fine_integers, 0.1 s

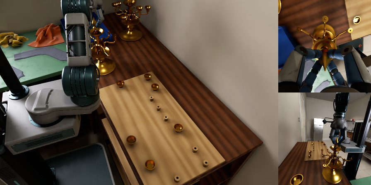R 362 403 297, -2 -1 -100, -86 -51 2, 24, tips 0 -21 156, 22 0 156, 0 22 157, -21 0 157. Base. Camera 223 -656 853, 24 65 -72, 94 -35 -1
36182,40306,29747,27217,-15400,-157,2446,0,-2139,15570,2211,0,15602,0,2206,15706,-2141,0,15661,0,0,0

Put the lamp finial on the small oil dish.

36188,40325,29592,27764,-14378,-148,956,0,462,14063,-1888,200,12502,-100,-2190,12306,2154,100,12361,-6,3,1
